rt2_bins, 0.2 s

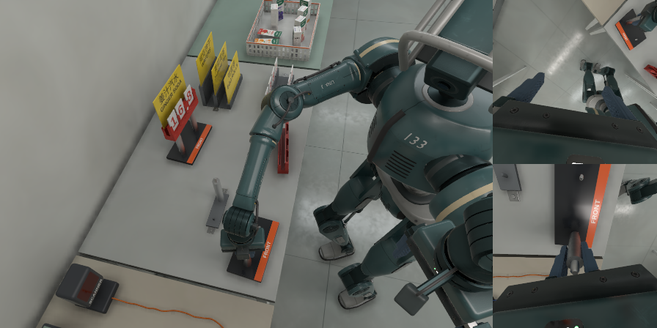R 523 74 928, 0 0 -100, -97 25 0, 24. L 297 340 1308, 0 0 -100, 0 -100 0, 110. Base. Camera 546 397 1822, -10 -57 -82, -96 26 -7

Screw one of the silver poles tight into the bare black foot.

0 128 128 128 128 128 127 166 128 128 128 128 128 128 0 128 128 128
